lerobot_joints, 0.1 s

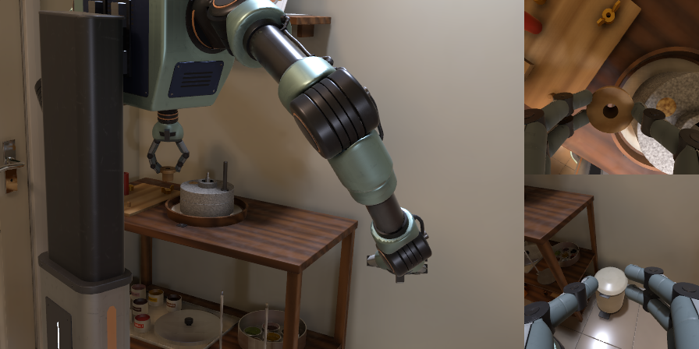R joints -50 65 95 1 30 126, 355 -411 988, 72 51 -47, 61 -79 7, 27, tips 0 -22 145, 12 21 147, -12 21 146. L joints -7 45 105 36 -89 151, 415 458 993, 12 14 -98, 77 -64 0, 39, tips 0 28 145, 12 -27 146, -12 -28 147. Torso joints 904. Base. Camera -702 -1104 1490, 67 70 -26, 73 -68 5
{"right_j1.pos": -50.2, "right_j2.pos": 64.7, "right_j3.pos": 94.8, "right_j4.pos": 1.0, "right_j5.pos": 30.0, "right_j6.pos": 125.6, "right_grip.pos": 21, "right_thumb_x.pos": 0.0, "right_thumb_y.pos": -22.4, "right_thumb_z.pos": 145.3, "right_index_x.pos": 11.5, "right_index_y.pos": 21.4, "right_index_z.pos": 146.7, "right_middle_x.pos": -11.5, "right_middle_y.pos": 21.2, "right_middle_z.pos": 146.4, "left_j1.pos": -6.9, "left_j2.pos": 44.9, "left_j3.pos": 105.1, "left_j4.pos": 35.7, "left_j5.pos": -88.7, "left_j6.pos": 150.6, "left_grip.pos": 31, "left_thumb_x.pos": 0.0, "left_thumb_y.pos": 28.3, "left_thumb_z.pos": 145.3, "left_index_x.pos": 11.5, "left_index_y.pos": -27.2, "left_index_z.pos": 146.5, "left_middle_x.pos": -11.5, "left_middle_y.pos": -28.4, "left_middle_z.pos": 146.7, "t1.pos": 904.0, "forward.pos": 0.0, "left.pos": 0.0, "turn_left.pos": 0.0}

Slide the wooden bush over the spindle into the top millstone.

{"right_j1.pos": -50.1, "right_j2.pos": 64.7, "right_j3.pos": 94.8, "right_j4.pos": 1.0, "right_j5.pos": 30.1, "right_j6.pos": 125.7, "right_grip.pos": 21, "right_thumb_x.pos": 0.0, "right_thumb_y.pos": -21.9, "right_thumb_z.pos": 145.7, "right_index_x.pos": 11.5, "right_index_y.pos": 20.9, "right_index_z.pos": 145.9, "right_middle_x.pos": -11.5, "right_middle_y.pos": 21.5, "right_middle_z.pos": 146.5, "left_j1.pos": 0.7, "left_j2.pos": 35.9, "left_j3.pos": 107.1, "left_j4.pos": 28.0, "left_j5.pos": -99.6, "left_j6.pos": 151.5, "left_grip.pos": 19, "left_thumb_x.pos": 0.0, "left_thumb_y.pos": 9.4, "left_thumb_z.pos": 139.4, "left_index_x.pos": 11.5, "left_index_y.pos": -14.7, "left_index_z.pos": 143.5, "left_middle_x.pos": -11.5, "left_middle_y.pos": -14.0, "left_middle_z.pos": 142.8, "t1.pos": 904.1, "forward.pos": 0.0, "left.pos": 0.2, "turn_left.pos": 0.0}
